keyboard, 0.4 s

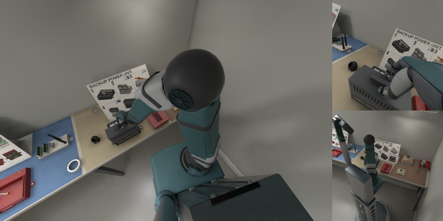R -273 607 293, -33 92 -20, -55 -1 84, 30, tips 15 23 124, 21 69 125, 1 69 125. Base. Camera 1570, 0 84 55, 100 0 0

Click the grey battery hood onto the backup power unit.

> d2 r24 s1 z7 thumb 0 -5 0 index 0 6 0 middle 3 6 0
